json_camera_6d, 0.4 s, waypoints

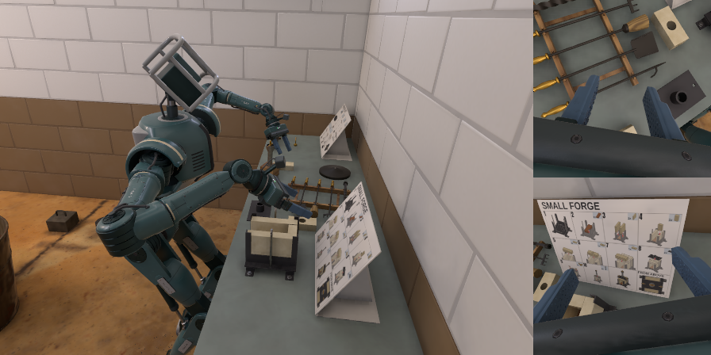R 92 71 949, 80 41 43, 25 43 -87, 110. L 84 -130 1605, 39 92 -6, -75 28 -61, 53. Base. Camera 826, 2 -90 -44
{"right": {"position": [0.092, 0.071, 0.949], "rotation": [0.542, -0.804, -0.246, 0.246, 0.432, -0.868], "gripper": 0.110}, "left": {"position": [0.084, -0.130, 1.605], "rotation": [0.539, -0.284, -0.793, -0.745, 0.277, -0.606], "gripper": 0.053}, "base": [0.000, 0.000, 0.000]}

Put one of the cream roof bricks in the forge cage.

{"right": {"position": [0.092, 0.071, 0.949], "rotation": [0.549, -0.801, -0.241, 0.247, 0.430, -0.868], "gripper": 0.110}, "left": {"position": [0.079, -0.184, 1.715], "rotation": [0.657, -0.319, -0.683, -0.596, 0.335, -0.730], "gripper": 0.069}, "base": [0.000, 0.000, 0.000]}
